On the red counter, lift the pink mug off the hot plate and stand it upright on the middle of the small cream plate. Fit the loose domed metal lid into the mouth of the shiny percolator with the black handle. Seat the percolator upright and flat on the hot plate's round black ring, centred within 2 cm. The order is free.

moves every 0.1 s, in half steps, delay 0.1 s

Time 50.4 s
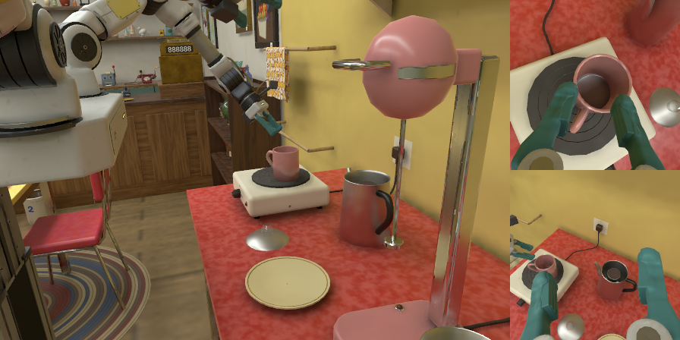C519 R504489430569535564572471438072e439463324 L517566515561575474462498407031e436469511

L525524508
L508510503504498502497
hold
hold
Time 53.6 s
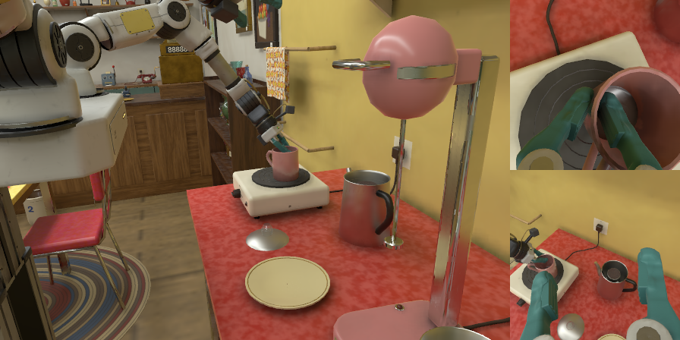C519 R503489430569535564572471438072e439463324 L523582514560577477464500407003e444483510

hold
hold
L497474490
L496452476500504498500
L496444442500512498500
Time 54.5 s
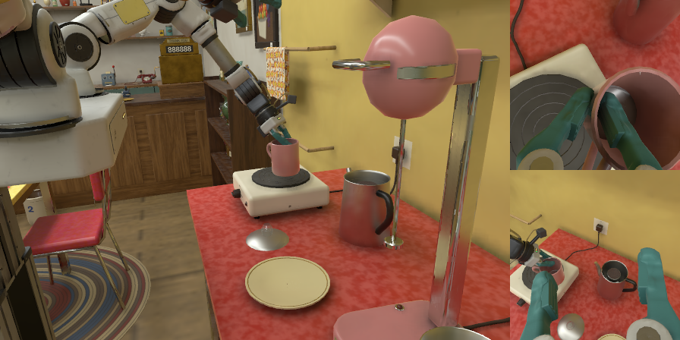C519 R503489430569535564572471438072e439463324 L523573493556577468450501413003e443473505

L492512380500526500500e521510481
L490518380500526500500e526516476
L490520382500526500500e530520472
L490522384498526502500e532524470
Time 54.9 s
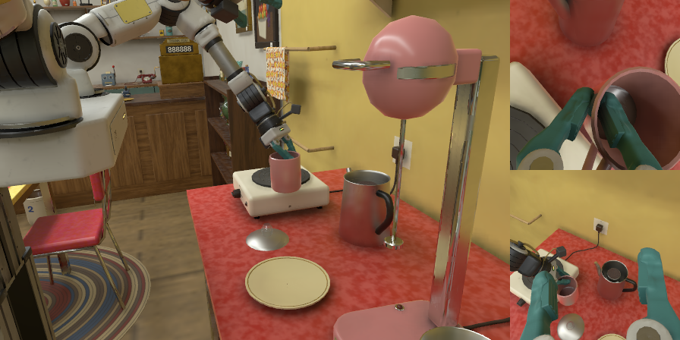C519 R504489430569535564572471438072e439463324 L522577469549577459435501424003e448476501

L492522384498526500500e536526462
L491522386500524500500e535526456
L491522386500524500500
L491522386500524500500
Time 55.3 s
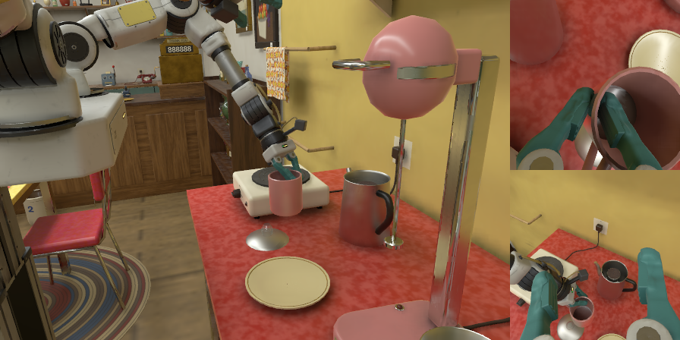C519 R504489430569535564572471438072e439463324 L521582446541577451423501436003e455481493

L491524386498524500500
L491526386498526500500
L491528388500526500500
L491532394500524500500
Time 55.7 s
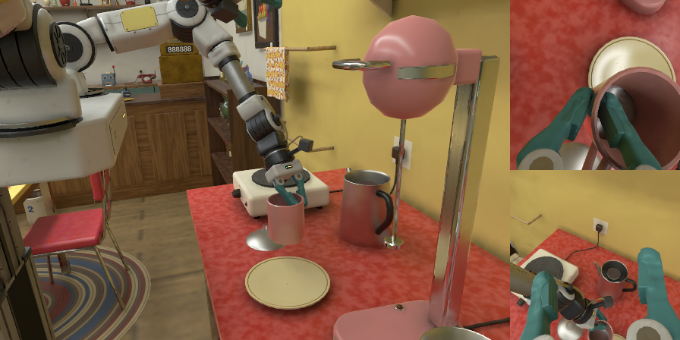C519 R504489430569535564572471438072e439463324 L520588423532577444413500451003e462487478

L492534404500520500500
L493534428500516500500
L495528458500510500500
L497516482
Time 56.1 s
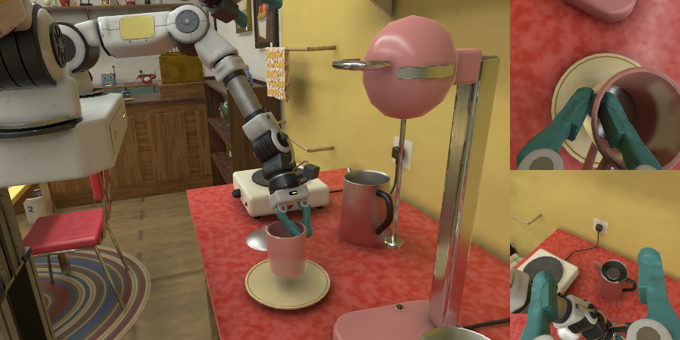C519 R504489429569535564572471438072e439463324 L519595407525577441408500462003e464495465

hold
hold
hold
hold
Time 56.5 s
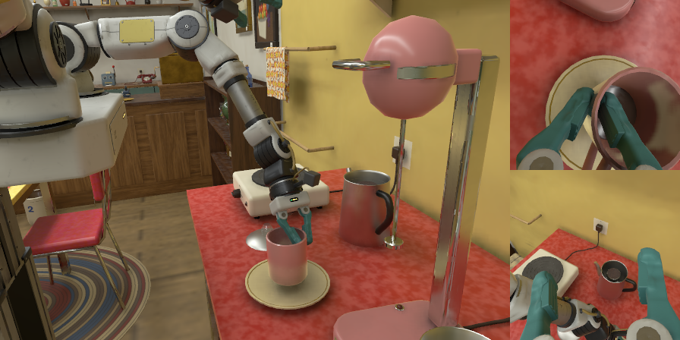C519 R504489430569535564572471438072e439463324 L519596406525577441408500462003e464496464

hold
hold
L496496504
hold
hold
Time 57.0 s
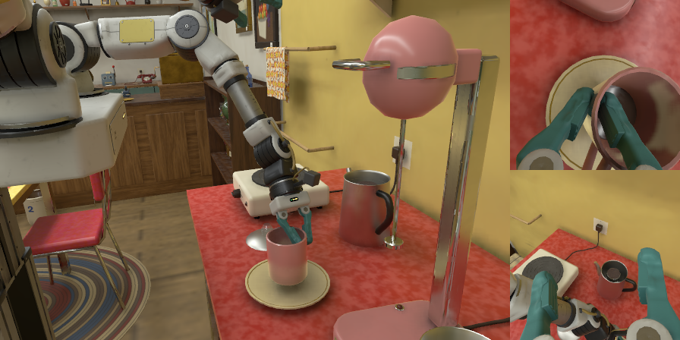C519 R504489430569535564572471438072e439463324 L519596407525577441408500462003e464496465

hold
L496510502
L496522504
L494528504
L494524502500500500523
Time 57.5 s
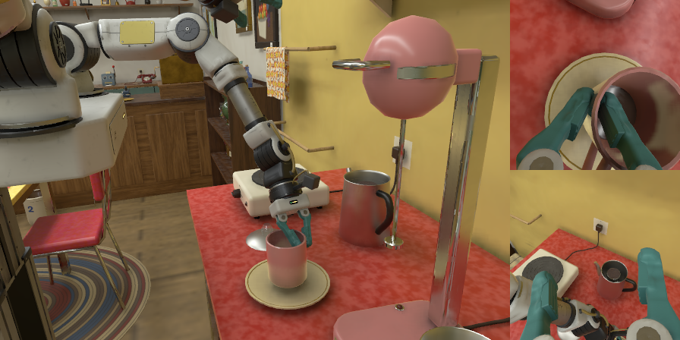C519 R504489429569535564572471438072e439463324 L519599407525577441408500462003e464499465

L496512502
L496502502
hold
hold
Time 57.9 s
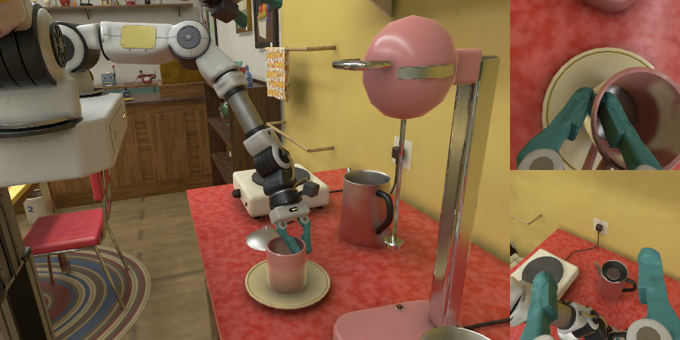C519 R503489430569535564572471438072e439463324 L518602407525577441408500462003e464501464

hold
hold
hold
hold
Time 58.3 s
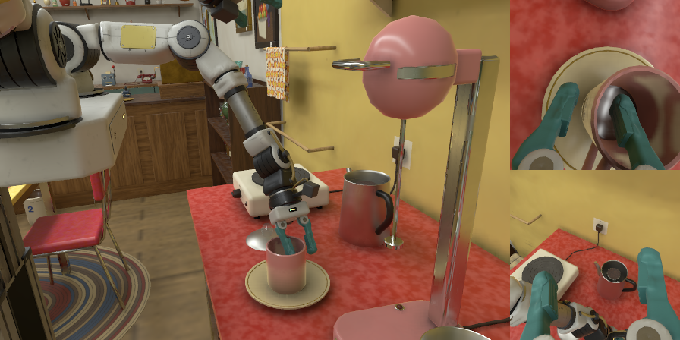C519 R504489430569535564572471438072e439463324 L518602407524577441408500462029e464501464

hold
L494474506
L495448514
L504420524500496500500
L516410533498490500497
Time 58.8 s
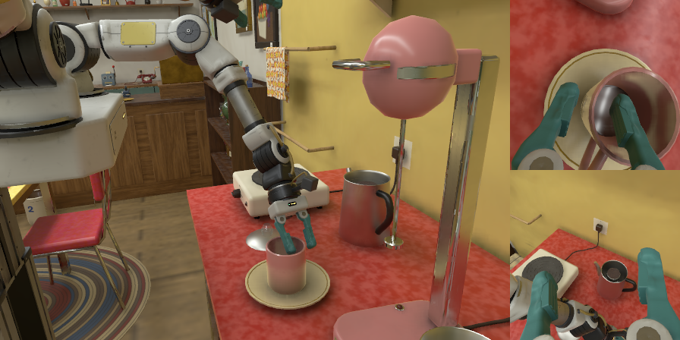C519 R504489430569535564572471438072e439463324 L518596408525577441408500461029e464493467

L541416547498480498500
L560430560498472498500
L575440571496466498500
L577448575496464498495
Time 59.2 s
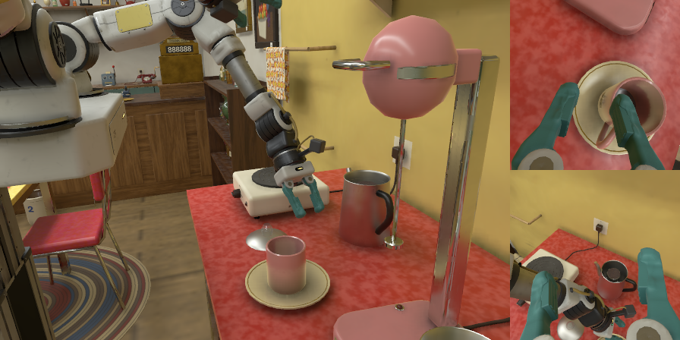C519 R503489430569534564572471438072e439463324 L527580418534576444415500448026e462482470

L579452577496462496500e495488512
L577454575498462496500e498494504
L577462575498464496500e502504498
L571472569498466498500e505514490
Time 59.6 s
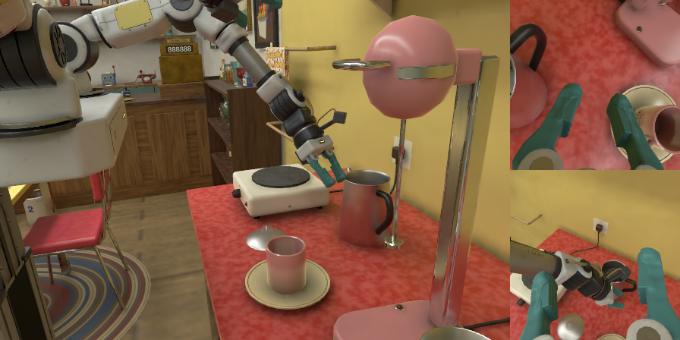C519 R504489430569535564572471438072e439463324 L543571433548574453431500428024e461480471

L554492553498474498500
L532512534498482498500
L515514517
hold
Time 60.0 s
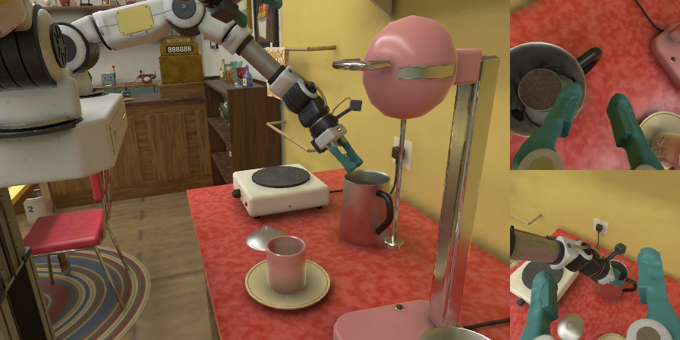C519 R504489430569535564572471438072e439463324 L554571443556573460443499418024e462485470

hold
hold
hold
hold
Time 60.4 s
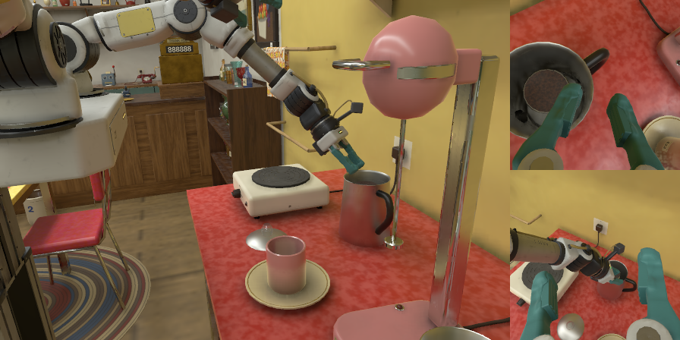C519 R503489430569535564572471438072e439463324 L554571443556573461444499417024e462485470

L500516498
L502534494
L505548490
L509550489
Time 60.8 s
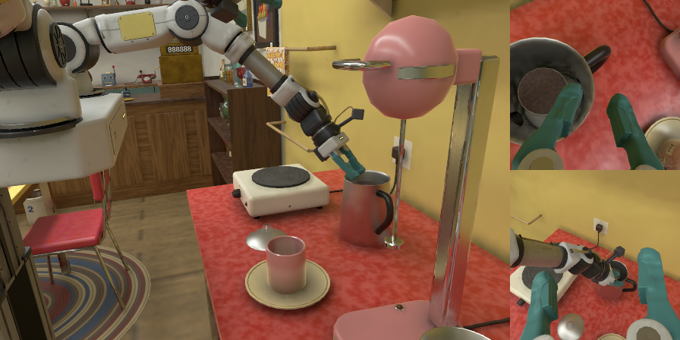C519 R504489430569535564572471438072e439463324 L555577442556573461443499418024e463491469

L508542493
L504528496
L500512498
hold
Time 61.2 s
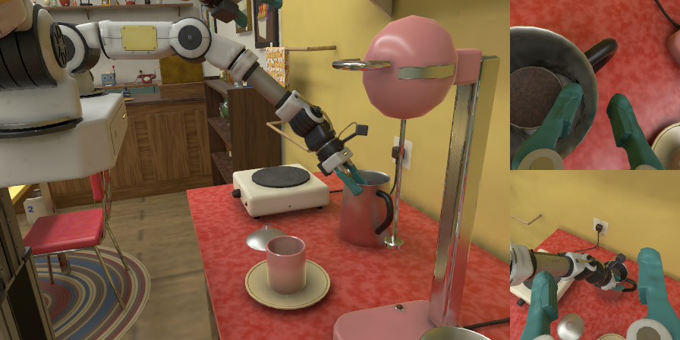C519 R504489430569535564572471438072e439463324 L557584441556573460443499418024e464499467

hold
L496496502500500500476
hold
hold
hold
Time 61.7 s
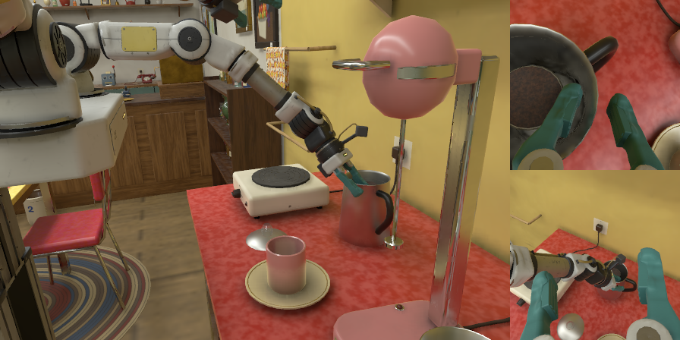C519 R504489430569535564572471438072e439463324 L556584441556573461443499418024e464499467

hold
hold
hold
hold
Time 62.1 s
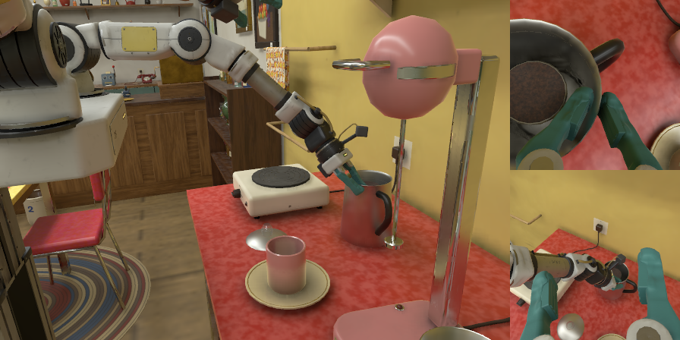C519 R504489430569535564572471438072e439463324 L556584441556573460443499418004e464499467

hold
hold
L496470504
L494440506
L489406517502498498500
